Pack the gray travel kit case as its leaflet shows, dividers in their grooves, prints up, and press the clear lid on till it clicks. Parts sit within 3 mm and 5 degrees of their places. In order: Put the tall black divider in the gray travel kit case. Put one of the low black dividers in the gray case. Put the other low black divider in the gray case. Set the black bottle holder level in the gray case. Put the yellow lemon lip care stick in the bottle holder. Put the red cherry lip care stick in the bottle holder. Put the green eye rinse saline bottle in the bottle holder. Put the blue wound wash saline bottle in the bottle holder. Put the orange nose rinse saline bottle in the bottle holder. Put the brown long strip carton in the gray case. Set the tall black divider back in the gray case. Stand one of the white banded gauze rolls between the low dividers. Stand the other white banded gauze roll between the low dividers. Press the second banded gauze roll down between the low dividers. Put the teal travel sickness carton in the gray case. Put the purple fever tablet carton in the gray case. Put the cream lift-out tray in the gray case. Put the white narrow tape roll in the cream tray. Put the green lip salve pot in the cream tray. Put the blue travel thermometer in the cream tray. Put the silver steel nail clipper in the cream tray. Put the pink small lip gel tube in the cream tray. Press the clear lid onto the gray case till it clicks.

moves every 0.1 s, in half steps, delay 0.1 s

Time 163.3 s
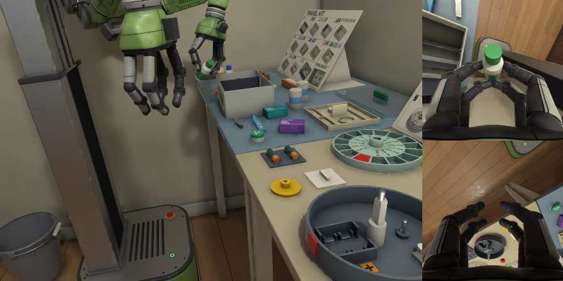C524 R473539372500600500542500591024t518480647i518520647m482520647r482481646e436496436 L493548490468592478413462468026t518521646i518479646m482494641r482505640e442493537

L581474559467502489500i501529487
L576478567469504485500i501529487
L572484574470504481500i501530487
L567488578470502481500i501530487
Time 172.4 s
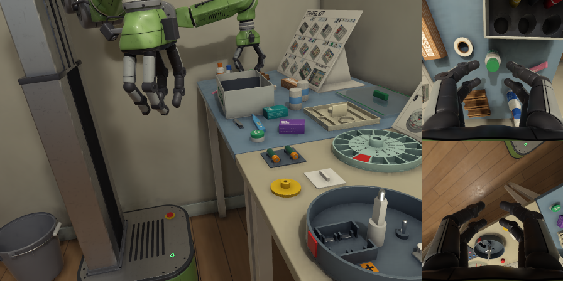C524 R473539372500600500542500591024t518480647i518520647m482520647r482481646e436496437 L534567553500600497400500493046t518531646i518469646m482469646r482531646e457508553

hold
hold
hold
hold
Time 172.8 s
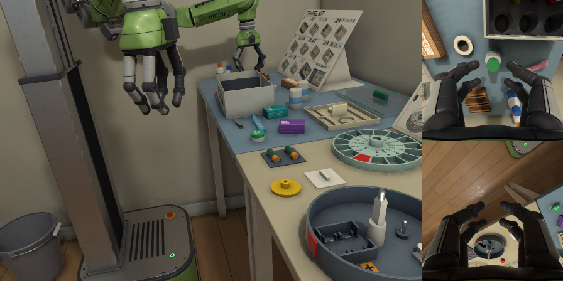C524 R473539372500600500542500591024t518480647i518520647m482520647r482481646e436496436 L535567553500600500400500494046t518531646i518469646m482469646r482531646e457508553

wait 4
Lt500495500i500504500m500504500r500495500
hold
Lt500495500i500504500
Lt500495500i500504500m500504500r500495500
Lt500495500i500504500m500504500
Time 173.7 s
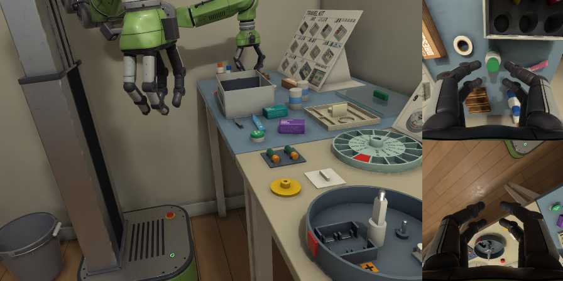C524 R473539372500600500542500591024t518480647i518520647m482520647r482481646e436496436 L535567553500600500400500494038t518526646i518473646m482472646r482527646e457508553

Lt500495500i500504500r500496500
Lt500495500i500504500m500504500r500496500
Lt500496500i500504500m500504500r500496500
Lt500496500i500504500r500496500
